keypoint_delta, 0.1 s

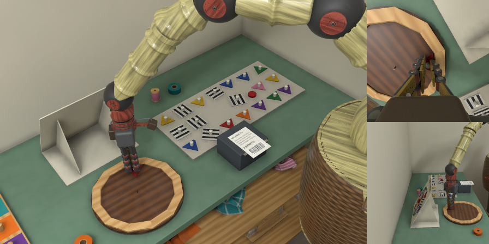R -208 1024 915, 0 100 0, -8 0 100, 10. Camera 1066, -3 68 73, 100 5 0

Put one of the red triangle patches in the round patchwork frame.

R500501500501500487498500513
